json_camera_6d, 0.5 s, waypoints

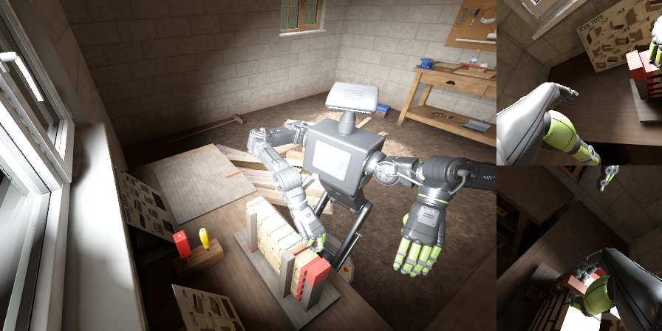R 197 243 722, 4 81 58, 54 47 -70, 21, tips 15 28 124, 24 65 125, 6 64 125, -10 43 56, -22 41 51. L 401 216 589, 4 81 59, 55 -51 66, 96, tips 15 12 123, 21 -106 124, 4 -106 125, -13 -107 122, -28 -104 102. Base. Camera 896, -3 -81 -59
{"right": {"position": [0.197, 0.243, 0.722], "rotation": [0.841, -0.343, 0.417, 0.539, 0.475, -0.696], "gripper": 0.021, "thumb": [0.015, 0.028, 0.124], "index": [0.024, 0.065, 0.125], "middle": [0.006, 0.064, 0.125], "ring": [-0.010, 0.043, 0.056], "little": [-0.022, 0.041, 0.051]}, "left": {"position": [0.401, 0.216, 0.589], "rotation": [-0.835, -0.299, 0.462, 0.549, -0.511, 0.661], "gripper": 0.096, "thumb": [0.015, 0.012, 0.123], "index": [0.021, -0.106, 0.124], "middle": [0.004, -0.106, 0.125], "ring": [-0.013, -0.107, 0.122], "little": [-0.028, -0.104, 0.102]}, "base": [0.000, 0.000, 0.000]}

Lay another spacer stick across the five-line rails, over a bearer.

{"right": {"position": [0.200, 0.214, 0.712], "rotation": [0.842, -0.344, 0.417, 0.539, 0.475, -0.696], "gripper": 0.021, "thumb": [0.015, 0.029, 0.124], "index": [0.024, 0.065, 0.125], "middle": [0.006, 0.065, 0.125], "ring": [-0.010, 0.043, 0.059], "little": [-0.022, 0.040, 0.054]}, "left": {"position": [0.401, 0.216, 0.589], "rotation": [-0.835, -0.299, 0.463, 0.549, -0.511, 0.661], "gripper": 0.096, "thumb": [0.015, 0.012, 0.123], "index": [0.021, -0.106, 0.124], "middle": [0.004, -0.106, 0.125], "ring": [-0.013, -0.107, 0.122], "little": [-0.028, -0.104, 0.102]}, "base": [0.000, 0.000, 0.000]}
